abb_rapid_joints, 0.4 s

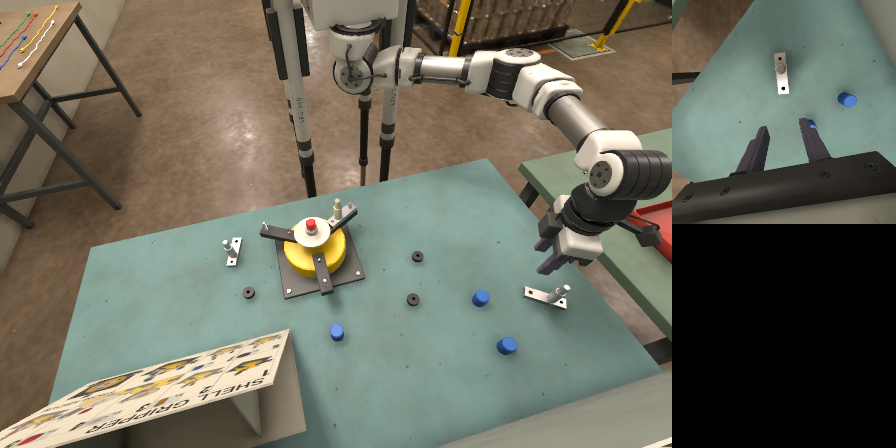R joints -59 95 83 77 87 98 102, 804 213 145, 0 0 -100, 87 -50 0, 42. Torso joints 644. Base. Camera 998 -224 679, -58 10 -81, 24 97 -5
MoveAbsJ [-59.1,94.7,83.1,76.6,86.9,97.8,101.9], vmax, fine, tool0;
g_MoveTo 42.1;
Set_torso [643.6];
Set_base [0.0,0.0,0.0];

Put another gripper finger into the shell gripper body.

MoveAbsJ [-52.6,92.9,86.2,57.4,90.1,94.7,115.0], vmax, fine, tool0;
Set_base [-0.1,-0.1,0.0];
